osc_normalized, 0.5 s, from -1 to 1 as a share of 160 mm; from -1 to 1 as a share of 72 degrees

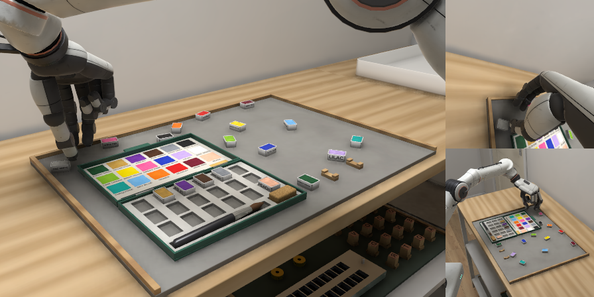R 552 580 44, 3 -6 -100, 98 -19 5, 30, tips 21 41 176, 34 92 178, 9 92 178, -14 57 94, -31 56 85. Base. Camera -175 458 339, 90 -17 -41, -19 -98 -1

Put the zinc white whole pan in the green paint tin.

[-0.188, 0.039, 0.058, 0.046, 0.012, 0.000, 0.57, 0.000, 0.000, 0.000, 0.000, 0.000, 0.000, 0.000, 0.000, 0.000, 0.000, 0.000, 0.000, 0.000, 0.000, 0.000, 0.000, 0.000, 0.000]
